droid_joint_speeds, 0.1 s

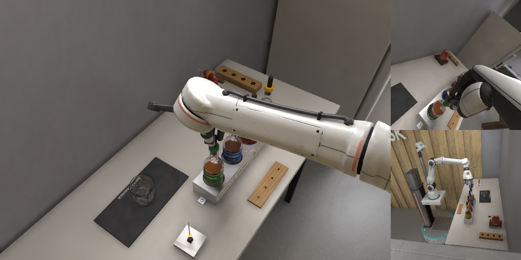R joints -3 11 90 -64 87 61, 634 -101 260, 0 -2 -100, 28 -96 2, 6, tips 23 52 177, 34 81 177, 8 79 177, -14 62 79, -32 60 72. Torso joints 409. Base. Camera 319 362 916, 42 -52 -74, -79 -61 -3

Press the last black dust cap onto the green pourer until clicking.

[0.00, 0.00, 0.00, 0.00, 0.00, 0.00, 0.91, 0.001, -0.030, -0.005, -0.004, 0.028, 0.000, 0.000, 0.029, -0.002, 0.001, -0.006, 0.013, 0.000, 0.000, 0.000, 0.000, 0.000, 0.000, 0.00]
